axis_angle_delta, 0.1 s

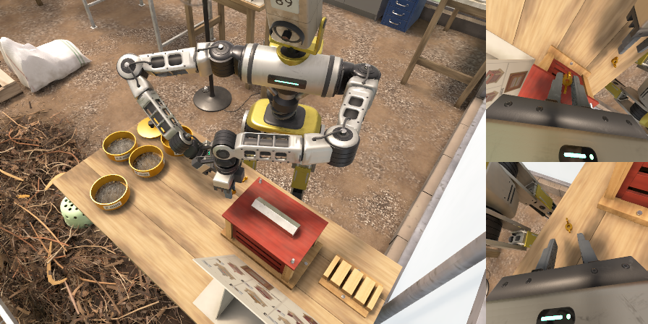R 245 -162 68, -18 68 -71, 96 26 0, 40. L 408 -99 186, 2 6 -100, -100 6 -2, 18. Base. Camera 916 61 1012, -60 -14 -79, -25 97 1

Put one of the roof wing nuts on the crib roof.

right position: 0.2 1.0 -0.1; rotation: -0.59 0.41 0.69 0.4
left position: 3.6 3.3 1.8; rotation: 0.84 -0.49 0.22 0.2; gripper: 0.0
base: 0.0 0.0 0.0
